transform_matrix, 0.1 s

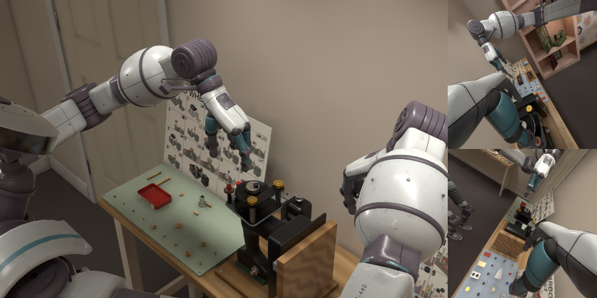R 687 -417 1167, -2 -17 -99, 10 98 -17, 56, tips 22 2 154, 22 102 154, 8 54 93. L 613 -73 1178, 0 -4 -100, -9 99 -4, 56, tips 22 -2 154, 22 -103 154, 8 -54 93. Base. Camera -111 -908 1948, 53 63 -56, 75 -67 -4
right matrix: -0.994 0.104 -0.019 0.687 0.105 0.980 -0.168 -0.417 0.002 -0.169 -0.986 1.167; gripper: 0.056; thumb: 0.022 0.002 0.154; index: 0.022 0.102 0.154; middle: 0.008 0.054 0.093
left matrix: -0.996 -0.094 -0.004 0.613 -0.093 0.995 -0.044 -0.073 0.009 -0.044 -0.999 1.178; gripper: 0.056; thumb: 0.022 -0.002 0.154; index: 0.022 -0.103 0.154; middle: 0.008 -0.054 0.093
base: 0.000 0.000 0.000

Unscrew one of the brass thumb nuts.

right matrix: -0.994 0.104 -0.019 0.686 0.105 0.980 -0.168 -0.416 0.001 -0.169 -0.986 1.167; gripper: 0.043; thumb: 0.022 0.011 0.153; index: 0.022 0.091 0.154; middle: 0.009 0.055 0.093
left matrix: -1.000 -0.015 -0.002 0.621 -0.015 0.998 -0.060 -0.101 0.003 -0.060 -0.998 1.164; gripper: 0.043; thumb: 0.022 -0.011 0.153; index: 0.022 -0.092 0.154
